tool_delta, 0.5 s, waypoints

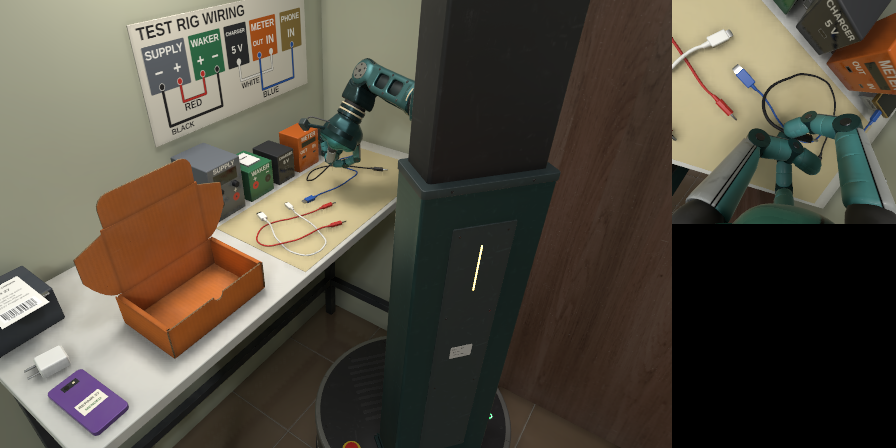R -18 565 1075, -25 92 30, 45 -16 88, 16, tips 0 30 106, 8 5 134, -9 5 134. Base. Camera 641, -1 57 82, 100 1 0

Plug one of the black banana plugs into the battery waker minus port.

R536463510493523438484t500500500i489494491m511494491
